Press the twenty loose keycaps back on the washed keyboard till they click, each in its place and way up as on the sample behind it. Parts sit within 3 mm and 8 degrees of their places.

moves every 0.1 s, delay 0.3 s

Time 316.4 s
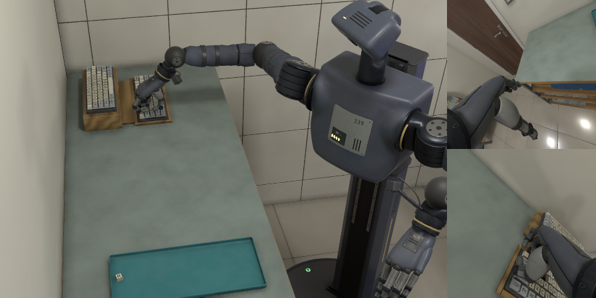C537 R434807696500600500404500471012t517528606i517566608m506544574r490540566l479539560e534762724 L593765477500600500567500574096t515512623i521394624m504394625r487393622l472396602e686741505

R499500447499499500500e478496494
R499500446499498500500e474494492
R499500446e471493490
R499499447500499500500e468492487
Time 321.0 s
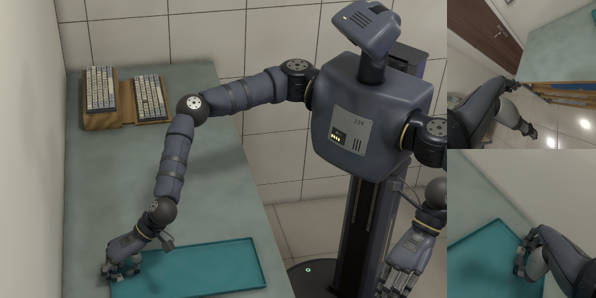C537 R432820527486599494410485460012t518528606i517566608m506544574r490540566l479539560e477744612 L593765477500600500567500574096t515512623i521394624m504394625r487393622l472396602e686740505

R505500502
R505499502
R506500503
R506500503
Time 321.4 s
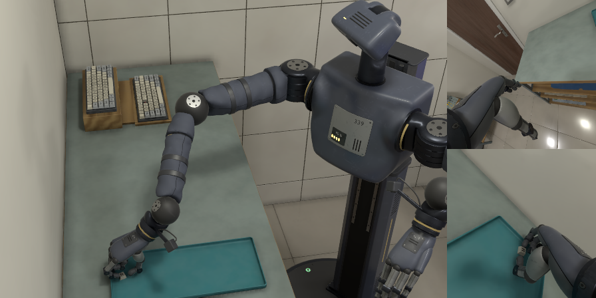C537 R434820527486599494410485460012t518528606i517566608m506544574r490540566l479539560e476744613 L593765477500600500567500574096t515512623i521394624m504394625r487393622l472396602e686740505

R506500503
R506500503
R506500503
R506500503
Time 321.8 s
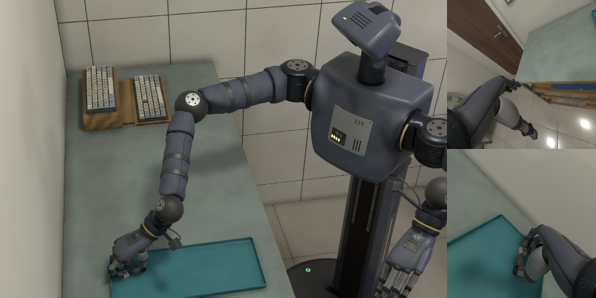C537 R436820528486599494410485460012t518528606i517566608m506544574r490540566l479539560e476743615 L593765477500600500567500574096t515512623i521394624m504394625r487393622l472396602e686740505

R507500503e499496503
R507499503e499496502
R504496501500500499500e499494501
R499492500501500497500e500493500
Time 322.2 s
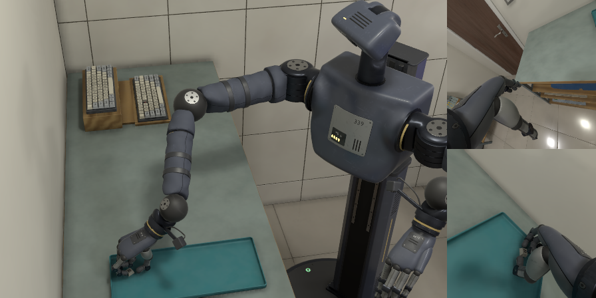C537 R439820530486599494410485460012t518528606i517566608m506544574r490540566l479539560e475742616 L593765477500600500567500574096t515512623i521394624m504394625r487393622l472396602e686741505

R498489500503500494500
R497489500504500492500
R496490498503500493500
R495492497502500494500
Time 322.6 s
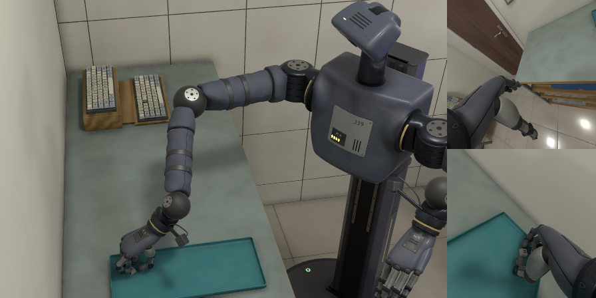C537 R440818530489599496409488460012t518528606i517566608m506544574r490540566l479539560e475740616 L593765477500600500567500574096t515512623i521394624m504394625r487393622l472396602e686740505

hold
R499499499501499499500
hold
R500499500500500500500
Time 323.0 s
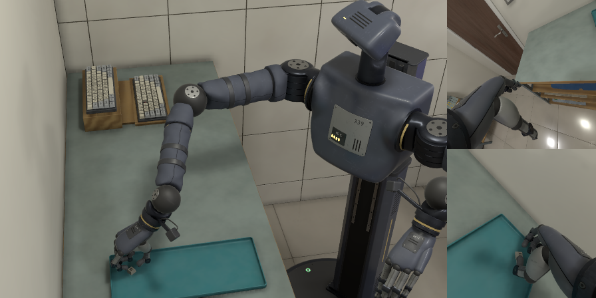C537 R439814530499600500408499460012t518528606i517566608m506544574r490540566l479539560e475739615 L593766477500600500567500574096t515512623i521394624m504394625r487393622l472396602e686740505

hold
hold
hold
R500500500500503500500
R500500500500507500500
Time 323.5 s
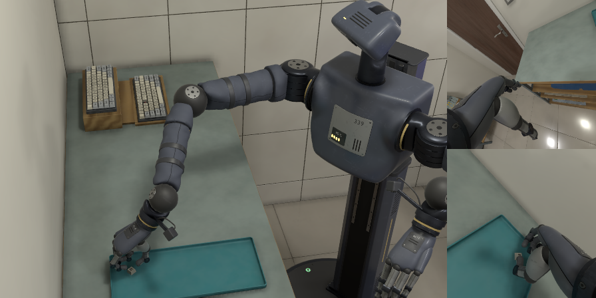C537 R439814529500600500409500459012t518528606i517566608m506544574r490540566l479539560e476739615 L593765477500600500567500574096t515512623i521394624m504394625r487393622l472396602e686740505

R501500500500511500500
R500500501500515500500
R501501500500517500500
R501501500500518500500
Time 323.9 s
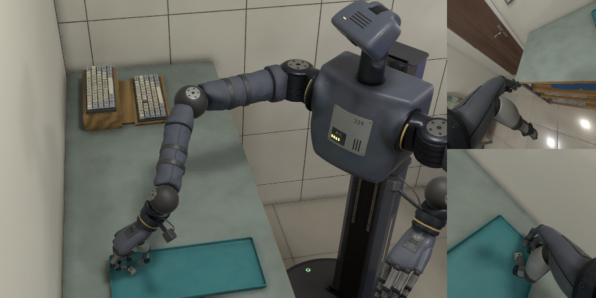C537 R439814529500600500405500468012t518528606i517566608m506544574r490540566l479539560e476739613 L593765477500600500567500574096t515512623i521394624m504394625r487393622l472396602e686740505

R501501500500519500500e508502482
R500501500500519500500
R500500500501518500500
R500501501501518500500
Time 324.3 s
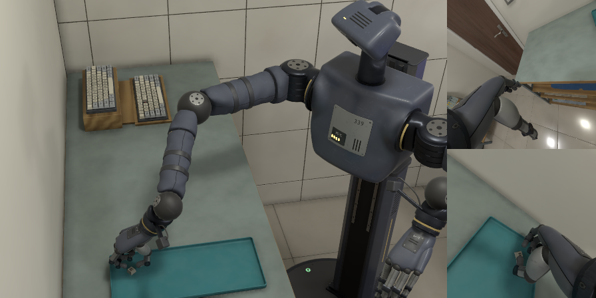C537 R439815530500600500400500495012t518528606i517566608m506544574r490540566l479539560e480740607 L593765477500600500567500574096t515512623i521394624m504394625r487393622l472396602e686740505

R501501500500518500500
R501501500500518500500
R500500500500518501500
R500500500500516500500
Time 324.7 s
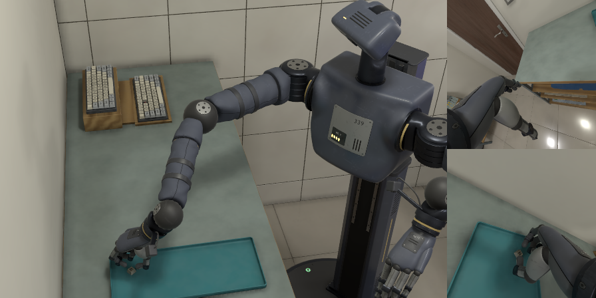C537 R439815530500600500404500526012t518528606i517566608m506544574r490540566l479539560e484743599 L593765477500600500567500574096t515512623i521394624m504394625r487393622l472396602e686740505

R501501500500512500500
R500500501500508500500
hold
R500500500500501500500
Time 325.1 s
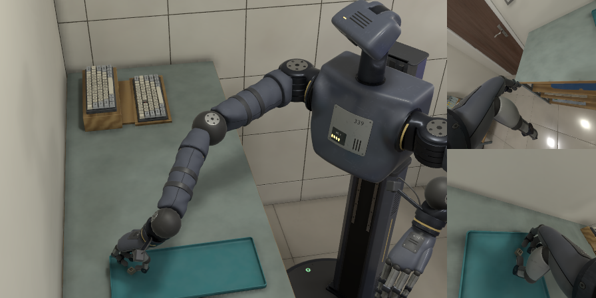C537 R439815529500600500411500545012t518528606i517566608m506544574r490540566l479539560e490747592 L593765477500600500567500574096t515512623i521394624m504394625r487393622l472396602e686740505

hold
R500500500
hold
hold
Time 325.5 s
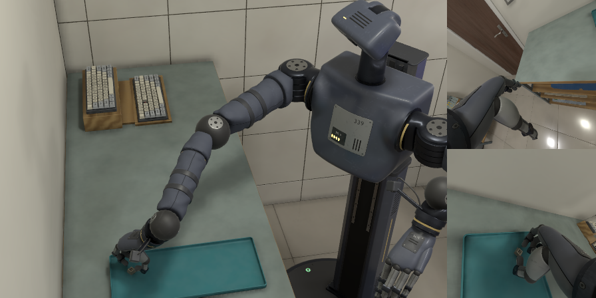C537 R439815530500600500413500548012t518528606i517566608m506544574r490540566l479539560e492748590 L593765477500600500567500574096t515512623i521394624m504394625r487393622l472396602e686740505

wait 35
R498500504500501500500
R496500508500503500500
R496500506
hold
hold
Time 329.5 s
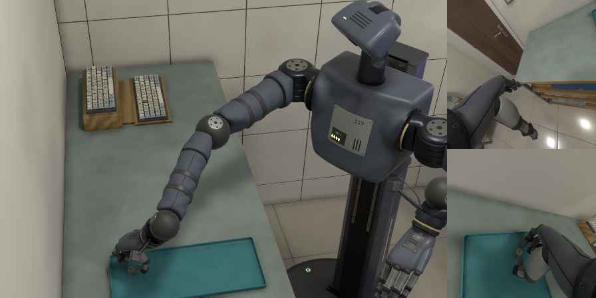C537 R439815531500600500413500550012t518528606i517566608m506544574r490540566l479539560e491747591 L593765477500600500567500574096t515512623i521394624m504394625r487393622l472396602e686740505

hold
Rt500501500i500499500
R500500501t500504499i500496499m500500498r500501499l500501498
Rt500501500i500499500m501500500r500501500l500500499
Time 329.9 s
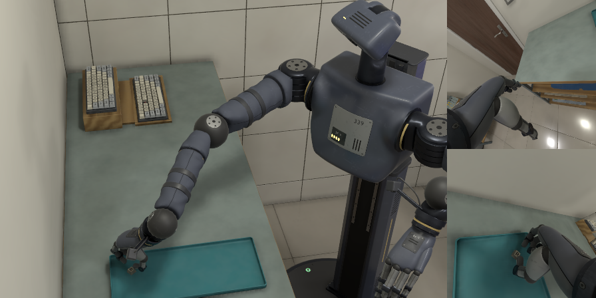C537 R438815532500600500414500551012t518528606i517566608m506544574r490540566l479539560e490747592 L593765477500600500567500574096t515512623i521394624m504394625r487393622l472396602e686740505

Rt500503499i500497499m500500499r500500499l500500499
R500499500t500499500i500499500m500500501r500500501l500500501
Rt500502499i500497499m500500499r500500499l500500499
Rt500499501i500501501m500500501r500500501l500500501
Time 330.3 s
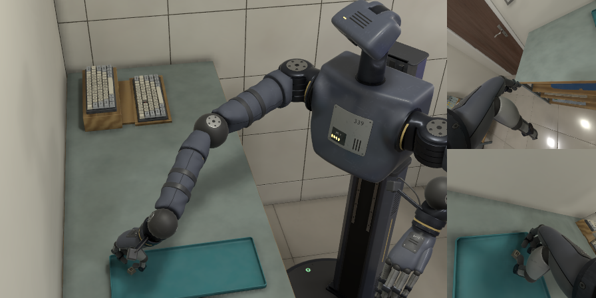C537 R438815532500600500414500551008t518531606i518564607m506544573r490541565l479539559e490747592 L593765477500600500567500574096t515512623i521394624m504394625r487393622l472396602e686740505

R500502501t500499501
R499507501
R499510501500500501500
R500510500
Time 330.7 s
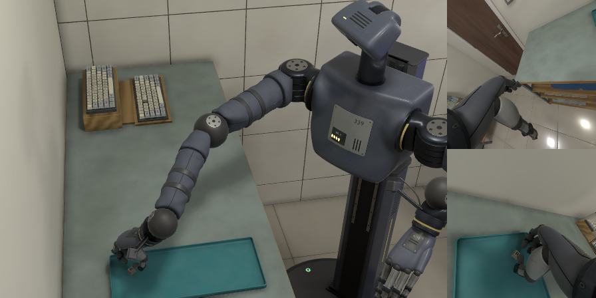C537 R438816532500600500414500551008t517531606i518564608m506544574r490540566l478539560e490747592 L593765477500600500567500574096t515512623i521394624m504394625r487393622l472396602e686740505

R501508500
R500505500
R500502500
hold
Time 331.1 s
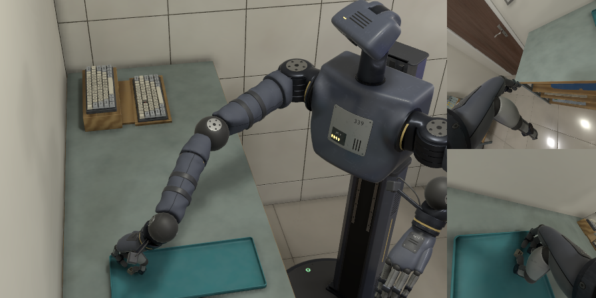C537 R438820532499600500414499551009t517530606i518564608m506544574r490540566l478539560e491750591 L593765477500600500567500574096t515512623i521394624m504394625r487393622l472396602e686740505

R500500500t500504500i500495500
Rt500505500
Ri501494500
Rt500501500
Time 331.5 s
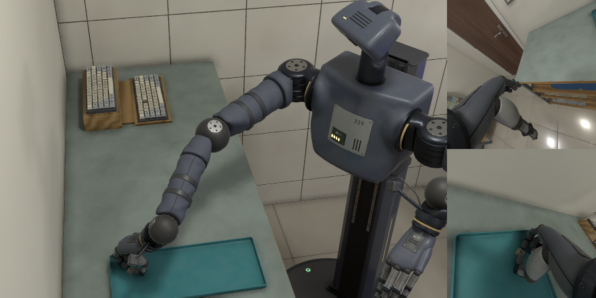C537 R438820532499600500414499551007t517531607i518563608m506544574r490540566l478539560e491751591 L593765477500600500567500574096t515512623i521394624m504394625r487393622l472396602e686740505

Rt500499499i500497498
Rt501502497i501495496m500500497r500500497l501500498
Rt501505496i501494496
Ri501495497m500500497r500500497l501500497
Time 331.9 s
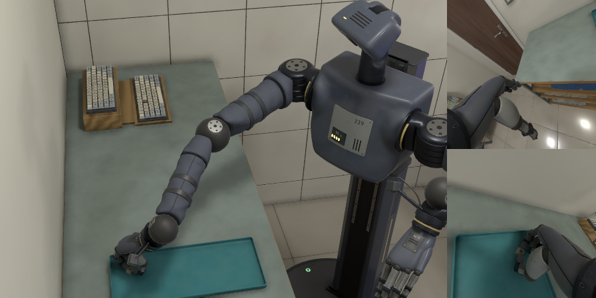C537 R438820532499600500414499551004t517533607i518560609m506544574r490540566l478539560e491751591 L593765477500600500567500574096t515512623i521394624m504394625r487393622l472396602e686740505

Rt500506497i501494497m500500497r500500497
Rm500500497l501500497
Rm500500497r500500497
R500499500
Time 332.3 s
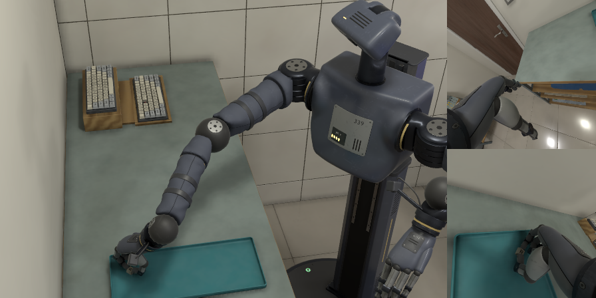C537 R438820532499600500414499551004t518533606i518560608m506544570r490540562l479539557e491751591 L593765477500600500567500574096t515512623i521394624m504394625r487393622l472396602e686740505

R500491502m500500497r499500497l500500498e496489502
R500483506500499500500e488482511
R498480520500498500500m500500497r500501498l500501498e475478528
R497481534500497500500e468475543 Le500501500
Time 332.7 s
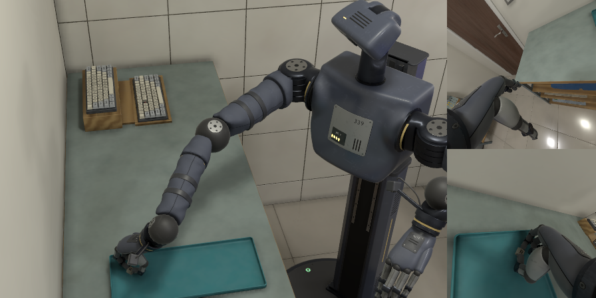C537 R438819532499600500414499551004t518533606i518560608m506544567r490540559l479539554e491749591 L593765477500600500567500574096t515512623i521394624m504394625r487393622l472396602e686740505

R496481544500495499500e468473553
R497483549500494499500m500501499r499501499l500501499e472477556
R498488552500494500500e478481557
R498494553501494500500
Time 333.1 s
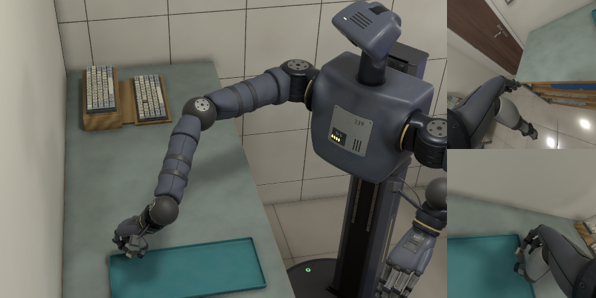C537 R437809548499600500411499545004t518533606i518560608m506544564r491541557l479540552e479738608 L592765477500600500568500574096t515512623i521394624m504394625r487393622l472396602e686740505

R498498553501494499500r500501499l500501499
R497499552500494499500
R497500553500494499500
R497500553501494499500
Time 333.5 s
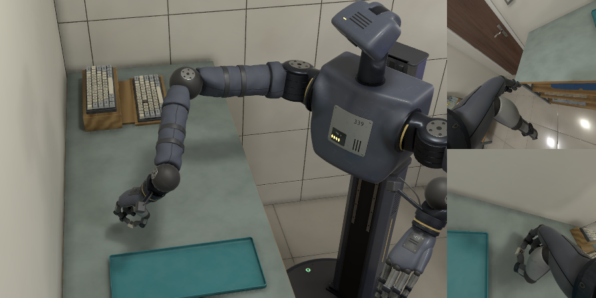C537 R436807568499600500407499538004t518533606i518560608m506545563r490542557l478541551e471732634 L593765477500600500567500574096t515512623i521394624m504394625r487393622l472396602e686741505

R497500553501494500500e505501555
R497500553500494500500e510502558
R498501553500494500500e514510557
R498501553500494500500e519517557
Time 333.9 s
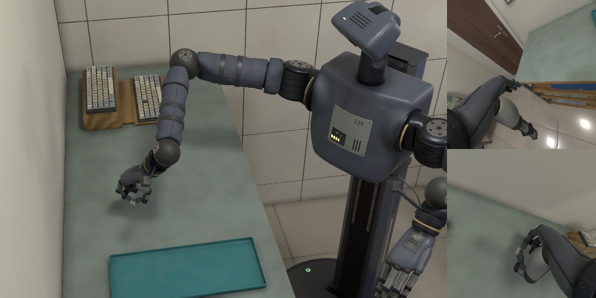C537 R434807592499600500404499529004t518533606i518560608m506545563r490542556l478542551e471732660 L593765477500600500568500574096t515512623i521394624m504394625r487393622l472396602e686740505

R496500553500494500500
R496500553500494499500
R497499553500494500500
R497499553500495500500
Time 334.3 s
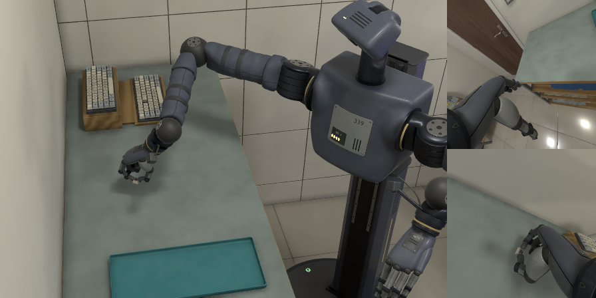C537 R433807615499600500402499520004t518533606i518560608m506545563r490542556l478542551e480737686 L593765477500600500567500574096t515512623i521394624m504394625r487393622l472396602e686740505

R497500553500495500500
R497501553501494500500
R497501553501494500500e541517532
R497500553500494500500e541517527
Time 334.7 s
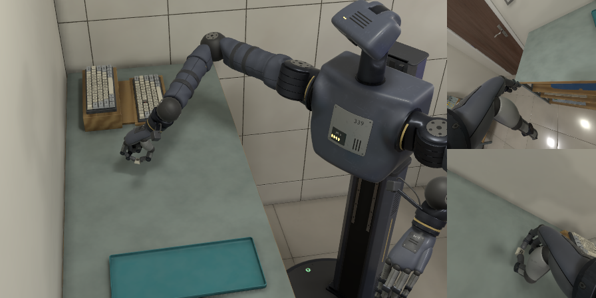C537 R432807638500600500401500511004t518533606i518560608m506545563r490542556l478542551e495744706 L593765477500600500567500574096t515512623i521394624m504394625r487393622l472396602e686740505

R497500553500494500500
R497500553500494500500
R497500553500494500500
R497500553500494500500e527504511
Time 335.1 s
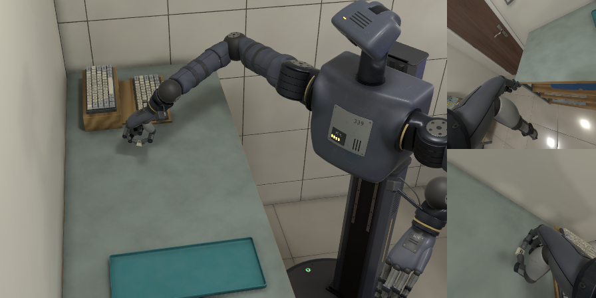C537 R430807662500600500400500502004t518533606i518560608m506545563r490542556l478542551e513751718 L593765477500600500568500574096t515512623i521394624m504394625r487393622l472396602e686740505

R497500553500494500500e525504509
R497500553500494500500e518502506
R497500553501494500500e516500505
R497501553501494501500e511503503
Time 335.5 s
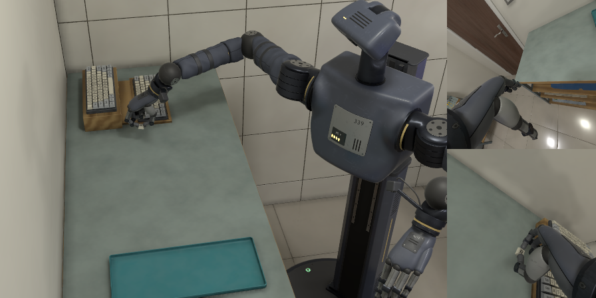C537 R429807685500600499400500493004t518533606i518560608m506545563r490542556l478542551e525752723 L593765477500600500567500574096t515512623i521394624m504394625r487393622l472396602e686740505

R497504552501493501500e506506501
R497506552500493500500e501508499
R497508550500494500500e495510497
R497510546501495500500e492512495
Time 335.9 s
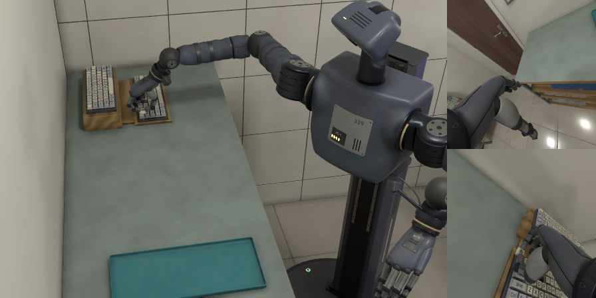C537 R428808712499600500402499482004t518533606i518560608m506545563r490542556l478542551e530754725 L593765477500600500567500574096t515512623i521394624m504394625r487393622l472396602e686740505

R498510535501496500500e491509495
R499507523500497500500e493505496
R499503512501498500500
R500501504501499500500
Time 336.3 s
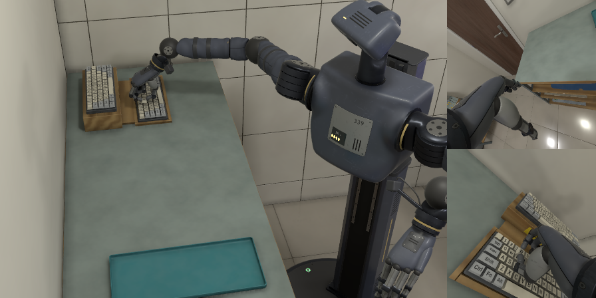C537 R427812728500600499403499476004t518533606i518560608m506545563r490542556l478542551e528758723 L593765477500600500568500574096t515512623i521394624m504394625r487393622l472396602e686740505

hold
R500500500
hold
hold
R500501500
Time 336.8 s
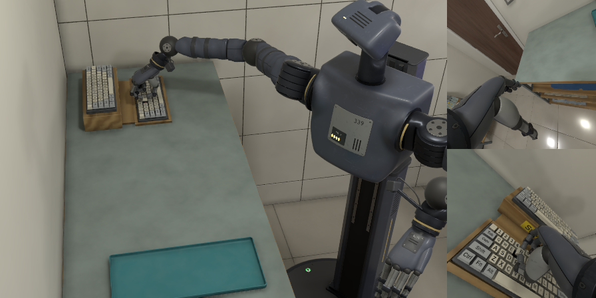C537 R426812732499600500403499475004t518533606i518560608m506545563r490542556l478542551e526759722 L593765477500600500567500574096t515512623i521394624m504394625r487393622l472396602e686740505

R501503500500501500500
R501505500
R501505500
R500505500
R500504500
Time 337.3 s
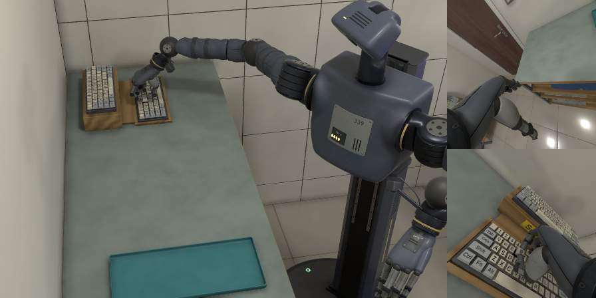C537 R427814732500600500403499475004t518533606i518560608m506545563r490542556l478542551e526759722 L593765477500600500567500574096t515512623i521394624m504394625r487393622l472396602e686740505

hold
Ri501496498r500501500
R500500500t500502499i500498499
Rt500499500i500501500r500499500
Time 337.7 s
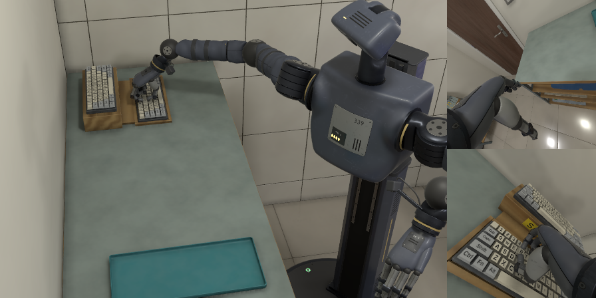C537 R427815732500600500403500475004t518533606i518560608m506545563r490542556l478542551e526760722 L593765477500600500567500574096t515512623i521394624m504394625r487393622l472396602e686740505

Rt500498500i500502500r500499500
hold
Rm500499504r500500503l500499503
Rm500499507r500499503
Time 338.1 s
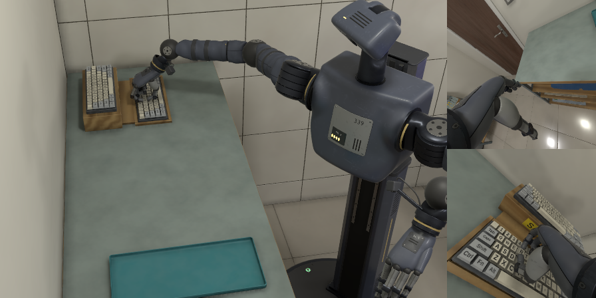C537 R427815732500600500403499475005t518532606i518560608m506545563r490542556l478542551e526760722 L593765477500600500567500574096t515512623i521394624m504394625r487393622l472396602e686740505

R500499500t500501500m500499507r500499507l501498506
R501492501m500500506
R505485503500498500500m500500504l500500503
R516485513500493499500m500500503r500500502l500500502
